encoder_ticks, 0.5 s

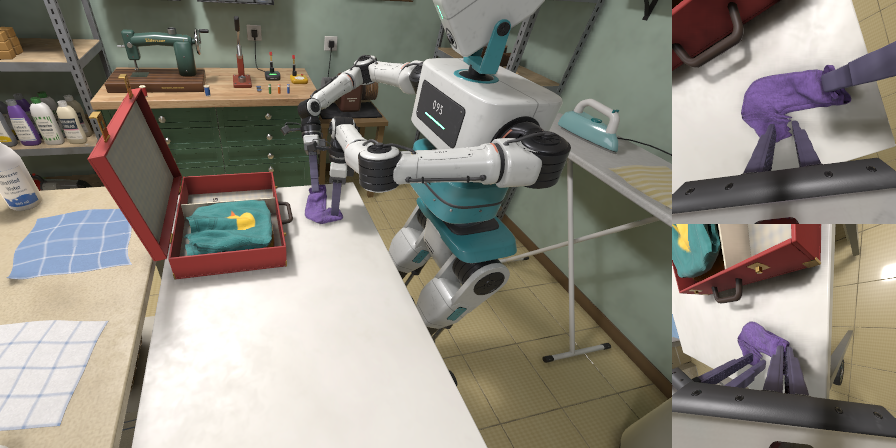R joints 55 75 -74 111 107 -57 37, 384 -228 29, 2 57 -82, -22 -80 -56, 4. L joints 81 -14 -99 80 -99 87 77, 343 -126 15, 4 10 -99, -31 -94 -11, 30. Torso joints 345. Base. Camera 618 729 681, -24 -74 -63, -96 26 7
2671,2897,1207,3310,3267,1396,2469,4,2967,1884,917,2954,919,3043,2927,30,345,0,0,2048

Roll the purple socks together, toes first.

2670,2897,1208,3309,3268,1396,2468,0,2965,1889,916,2958,919,3039,2925,22,345,0,0,2048
